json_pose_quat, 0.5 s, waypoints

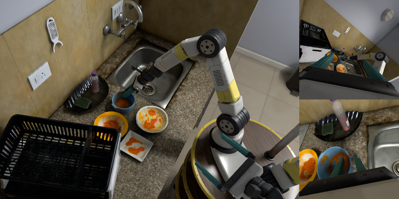R 511 -564 917, 54 -16 -83, -48 -87 -14, 36. L 394 74 1367, 33 -91 -24, -82 -40 41, 110. Camera 751 333 2072, -25 -56 -79, -95 28 10
{"right": {"position": [0.511, -0.564, 0.917], "rotation": [0.006, 0.920, -0.258, 0.293], "gripper": 0.036}, "left": {"position": [0.394, 0.074, 1.367], "rotation": [0.456, 0.727, -0.300, 0.416], "gripper": 0.110}}

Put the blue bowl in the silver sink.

{"right": {"position": [0.517, -0.566, 0.907], "rotation": [0.007, 0.920, -0.258, 0.296], "gripper": 0.000}, "left": {"rotation": [0.456, 0.727, -0.301, 0.417]}}
